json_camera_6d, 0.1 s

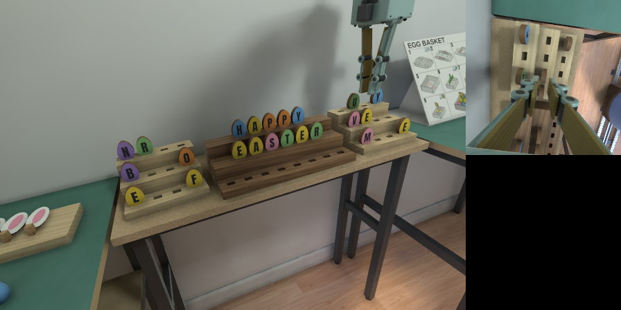R 401 -205 685, 11 89 45, 31 39 -86, 20. Base. Camera 1144, -11 -89 -44
{"arm": {"position": [0.401, -0.205, 0.685], "rotation": [0.942, -0.238, 0.235, 0.315, 0.395, -0.863], "gripper": 0.020}, "base": [0.000, 0.000, 0.000]}

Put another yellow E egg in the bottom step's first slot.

{"arm": {"position": [0.401, -0.203, 0.686], "rotation": [0.942, -0.240, 0.234, 0.315, 0.396, -0.863], "gripper": 0.020}, "base": [0.000, 0.000, 0.000]}
